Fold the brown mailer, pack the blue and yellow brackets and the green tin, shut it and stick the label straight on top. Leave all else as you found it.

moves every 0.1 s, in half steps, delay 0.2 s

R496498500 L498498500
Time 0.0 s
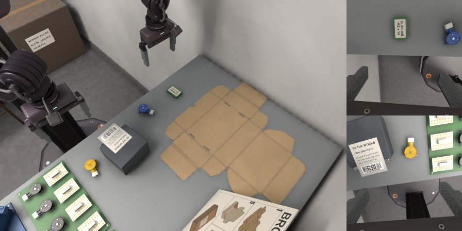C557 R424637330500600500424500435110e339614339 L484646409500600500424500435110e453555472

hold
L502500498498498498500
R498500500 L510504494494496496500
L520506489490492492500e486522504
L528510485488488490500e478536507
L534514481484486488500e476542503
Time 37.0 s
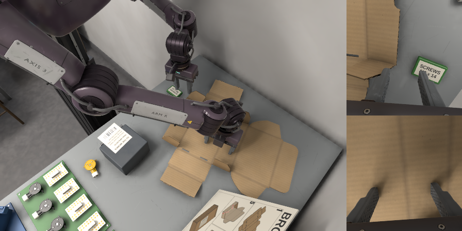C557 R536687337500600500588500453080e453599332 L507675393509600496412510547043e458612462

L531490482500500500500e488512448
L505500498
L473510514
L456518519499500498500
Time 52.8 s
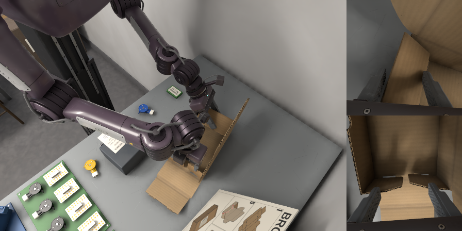C557 R505672318500600500585500447073e422615336 L535676357551579465459487410057e456616447

L514506516516512491500
hold
hold
L508510508506504499481
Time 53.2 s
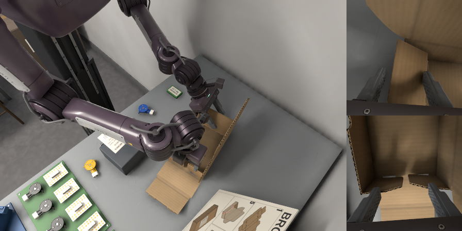C557 R505672317500600500585500447073e422615336 L536675357552578466448497414058e460615449

L505508502506510499500
L503508497506508499500
L499510494
L497514497
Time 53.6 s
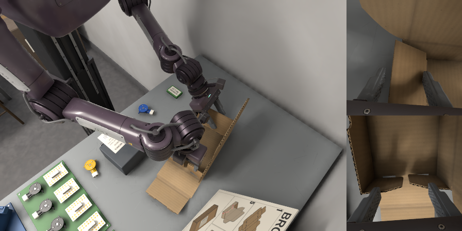C557 R505672317500600500585500447073e422615336 L536674356550579464443499418043e461616449

L495508493
L495508493
L496512495
L497512499
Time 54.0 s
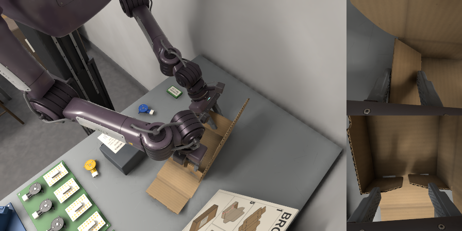C557 R505672317500600500585500447073e422615336 L536677355551579466444500417039e462616448

L498512501
hold
hold
hold
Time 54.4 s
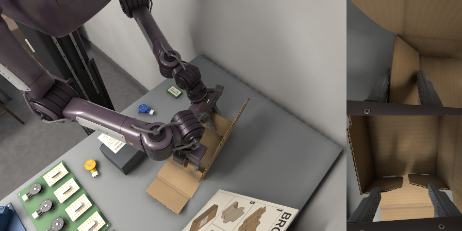C557 R505672317500600500585500447073e422615336 L536679355551579466444500417039e462616447

L505500502498500501490
L511498504500500500490
L512496508500500500490
L512496512499500498473
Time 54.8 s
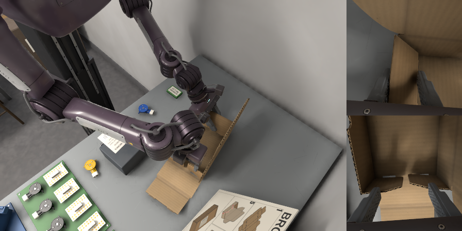C557 R505672317500600500585500447073e422615336 L537679355550579465444500417035e462616448

L509496511
hold
L506498508
hold
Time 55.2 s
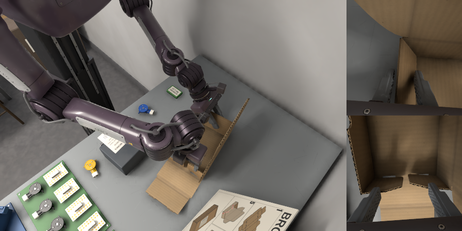C557 R505672318500600500585500447073e422615336 L538678356550579464443499418025e462616449

hold
hold
hold
hold
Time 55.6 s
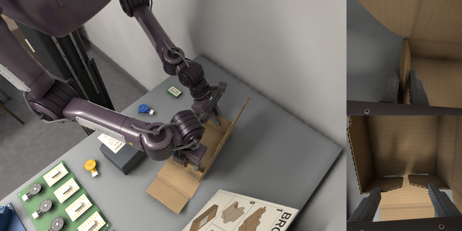C557 R505672318500600500585500447073e422615336 L538678357551579465444499417014e462616449

hold
hold
hold
hold
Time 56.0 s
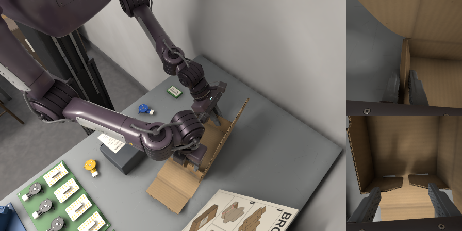C557 R505672318500600500585500447073e422615336 L538678357551579465444500417013e462616449

hold
hold
hold
hold
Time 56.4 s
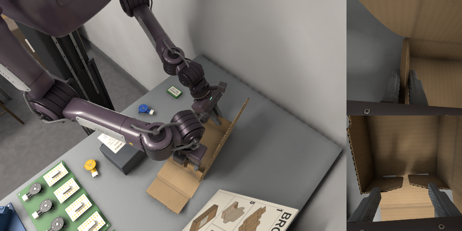C557 R505672317500600500585500447073e422615336 L538678357551579465444500417012e462616449

hold
hold
hold
hold
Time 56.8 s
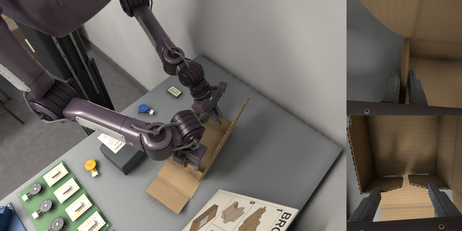C557 R505672317500600500585500447073e422615336 L539678357551579465444500417011e462616449

hold
hold
hold
hold
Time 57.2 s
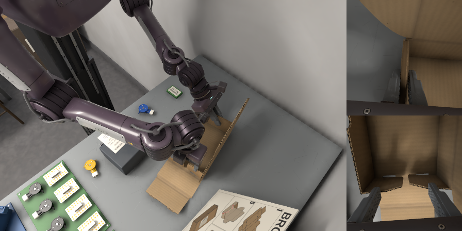C557 R505672317500600500585500447073e422615336 L539678357551579465444500417011e462616449

hold
hold
hold
hold
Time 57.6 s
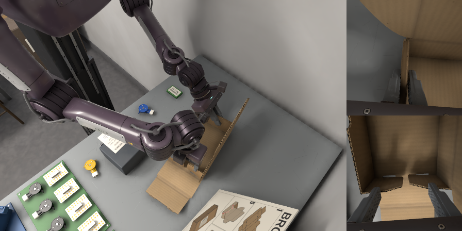C557 R505672317500600500585500447073e422615336 L539678357551579465444500417011e462616449

L501508497
L501518497
L501528497
L499536498
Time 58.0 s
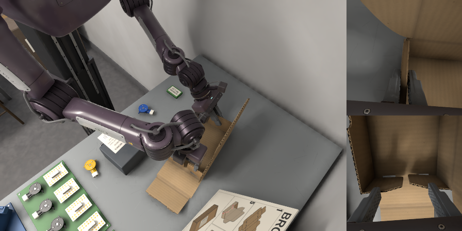C557 R505672318500600500585500447073e422615336 L539679357551578465444500417011e462616449

L498536501
L496534502502500504500
L496528502
L496526502
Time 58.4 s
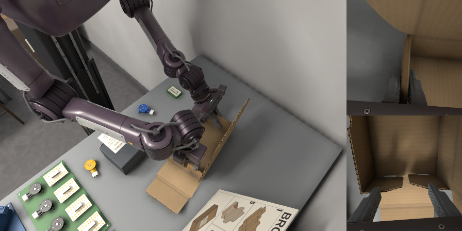C557 R505672318500600500585500447073e422615336 L539683357552578465444500417010e462616447

L494526501
L494528501
L494528501
hold
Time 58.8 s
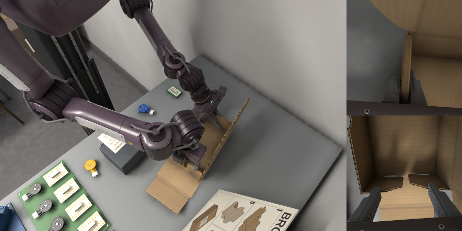C557 R505672318500600500585500447073e422614336 L540683357552578465444500417010e463616447

L496526500
hold
L496524500
hold
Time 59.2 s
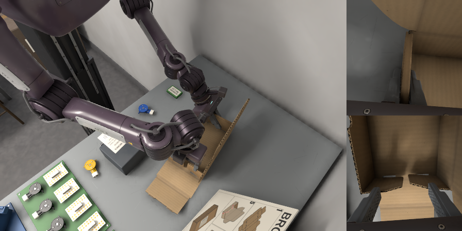C557 R505672318500600500585500447073e422615336 L539684357551579466444500417009e463616446

hold
hold
hold
hold
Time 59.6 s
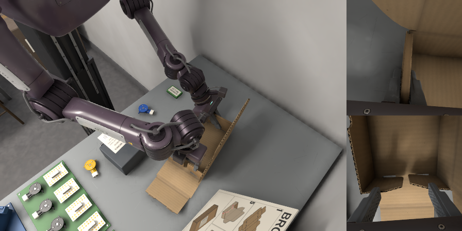C557 R505672318500600500585500447073e422615336 L539684357551579466444500417009e463616446

hold
hold
hold
hold
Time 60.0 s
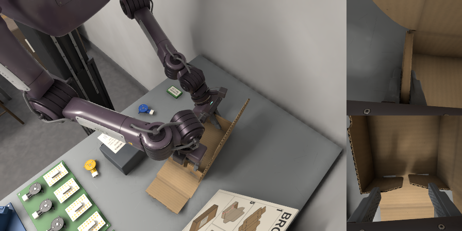C557 R505672318500600500585500447073e422615336 L539684357550579466444500417009e463616446

hold
hold
hold
hold
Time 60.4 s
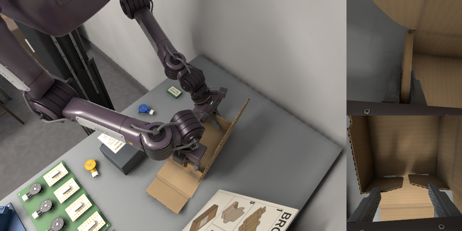C557 R505672318500600500585500447073e422615336 L539684357550580466444500417009e463616446

hold
hold
hold
hold
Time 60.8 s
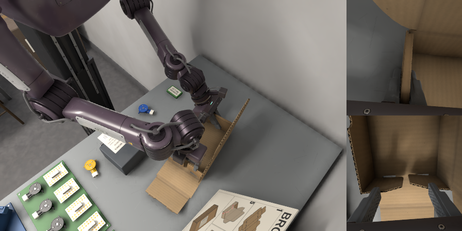C557 R505672318500600500585500447073e422615336 L539684357550580466444500417009e463616446

R496516502500500500492
hold
hold
hold
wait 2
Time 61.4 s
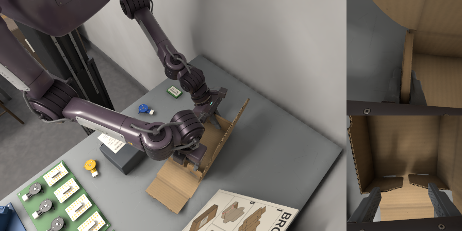C557 R504672318500600500585500447067e422615336 L539684357550580466444500417009e463616446

hold
L496522500
hold
hold
L496524500
L496526500
hold
L496528500
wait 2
L496526500499502498495
L496526500499502498495
L496526500499500498495
hold
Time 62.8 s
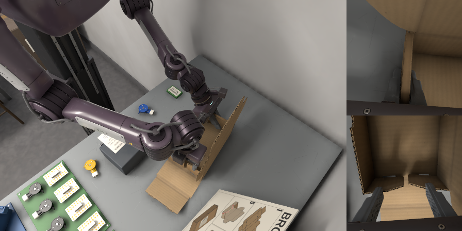C557 R504672318500600500585500447065e422615336 L539685357550580466444500417009e463616446

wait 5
L496528500
L496530500
L496532500
hold
hold
L496508500499500498517
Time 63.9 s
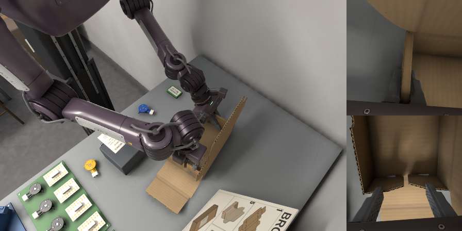C557 R504672318500600500585500447065e422614336 L539685357550580466444500417009e463616446

L496484500
L497466499497500497500
L497458499
L496474502499500498500
L498486501
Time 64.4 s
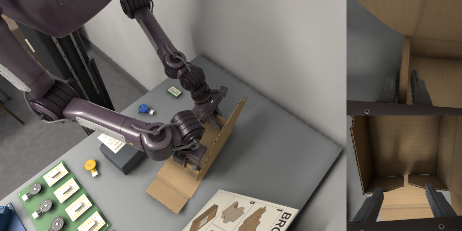C557 R505672318500600500585500447065e422615336 L539680356550579466444500417026e462616448

hold
hold
hold
L500500500500500500483
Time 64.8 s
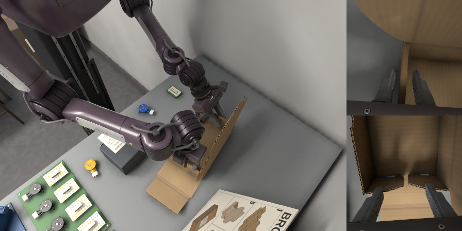C557 R505672318500600500585500447065e422615336 L539677357551579466444500417026e462616448

hold
hold
hold
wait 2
L497506499
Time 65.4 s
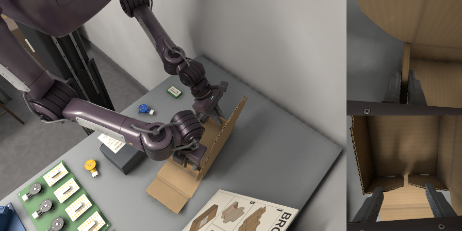C557 R505672318500600500585500447065e422615336 L539677357551579465444500417009e462616448

L497514499
L497526499
L497536499
L497538499
L496532500
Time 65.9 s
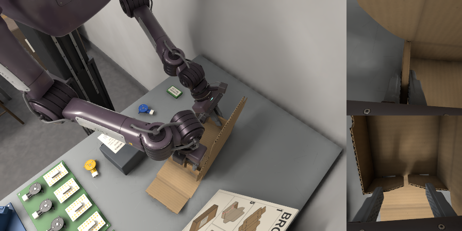C557 R505672318500600499585500447065e422615336 L539681357551578465444500417009e462616448

L496530500
L496530500
L496528500
L496528500
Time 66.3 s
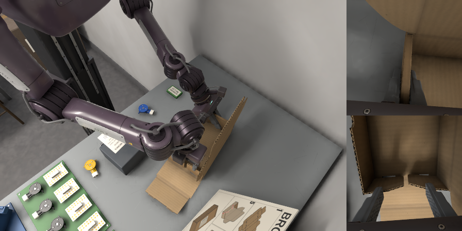C557 R505672318500600499585500447065e422615336 L539684357551579465444500417010e462616446

hold
hold
hold
hold
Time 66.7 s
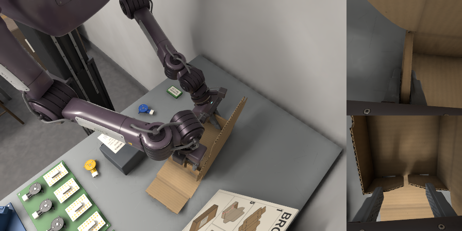C557 R505672318500600499585500447065e422615336 L539685357550580466444500417010e462616446

L497522499
hold
hold
R494492496498504495491 L497516499498502496495
R493472490496512491500 L497510497498502496495
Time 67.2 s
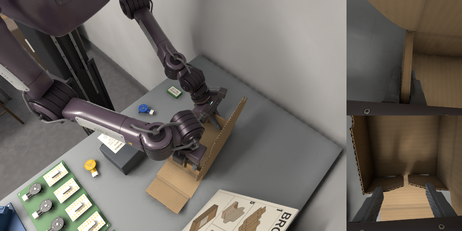C557 R505672318500600500585500447065e422615336 L539685357550580466444500417009e463616446

R494466487495526489500 L497504497498502496495
R490474491498540490500 L497498497
R482486493500554491500 L498498501
R478496494502564490500 L500498509499498498500
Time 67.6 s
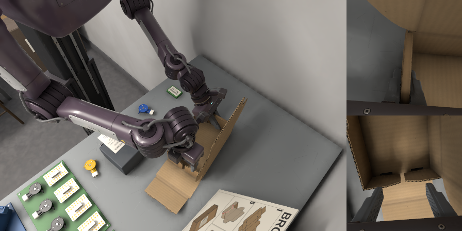C557 R503667315507600496573493432065e416616338 L539684356550580466443500418009e462616447

R475502493503566492500 L502500525
R475504489503564492500 L505498541499496498500
R477510482503564492500 L506498552
R473516475504562494500 L506500554500496500500
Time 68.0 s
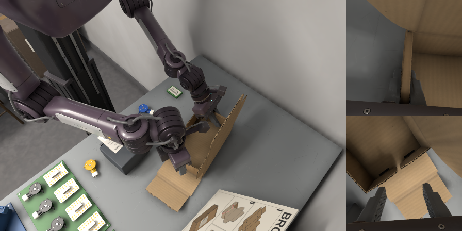C557 R498667313511599494525491404056e407616338 L540684363551579466445500416009e461615450

R469518465505558496500 L506500554500496500500
R468522457507556495500 L507500550500496500500
R468528453507554495500 L504502538e500494524
R467530449505554496500 L502502523
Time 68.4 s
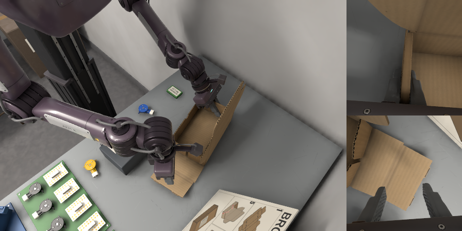C557 R492671306512599493486495401056e401616339 L541684373552579467447500415009e458614457

R467528451505550496500 L501504513
R473522457505542496500 L500504504
R483512477502526499500
R493504494
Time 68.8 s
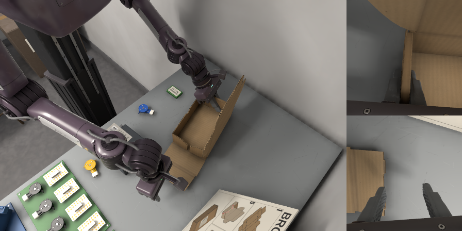C557 R486677295512599493451500413056e400616341 L542684376551580468448500415009e458613460

R498500501500500500500
hold
hold
hold
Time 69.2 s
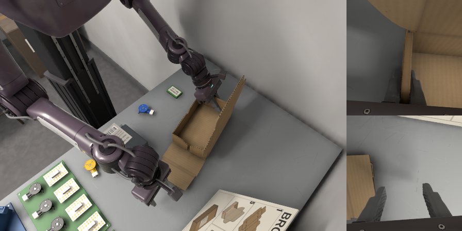C557 R485677294512599493447500415056e399616341 L542684376551580468448500415009e458613460

hold
R502498504
hold
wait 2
R501500502
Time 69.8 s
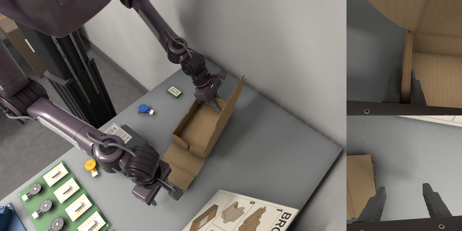C557 R485677294512599493447500415056e400616341 L542684376551580468448500415009e458613460

R503504501497500499500e499500483
R505514502e495498469
R505522502e497498460 L498504501499500498500
R502526504e497496458
R493526505502500499500e496496462
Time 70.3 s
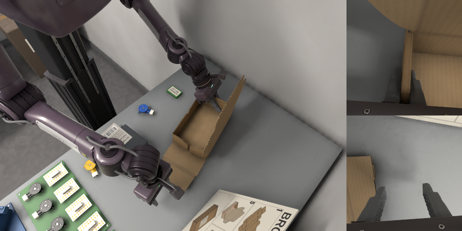C557 R487681295512599491447499415056e399616335 L542684376551580468448500415009e458613459

R492518506e497496473
Re501498488
hold
R498500501
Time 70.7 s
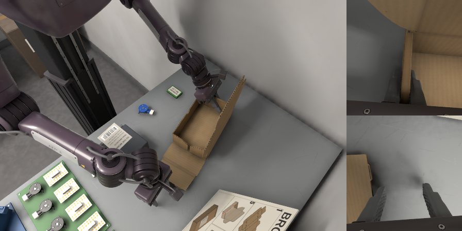C557 R486684295512599492447500415056e397615329 L542684376551580468448500415009e458613459

R498500501
R498500501501500502500
hold
R499500503
R500506504
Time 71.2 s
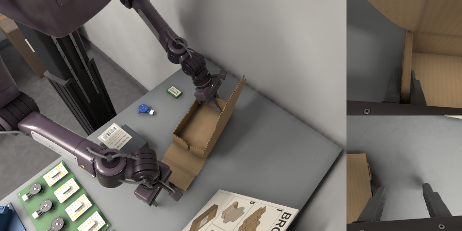C557 R485684295511599493447500415056e398615329 L542684376551580468448500415009e458613459

R501512506
R502512505
R503506507
R503500507499500498500
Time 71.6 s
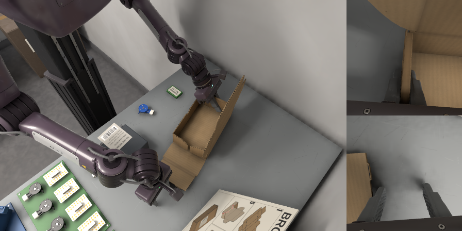C557 R486686296511599493447500415056e398615328 L542684376551580468448500415009e458613459

R504494509499500494500
R506484513503500488500
R509476516509502481500
R516474521513504475500
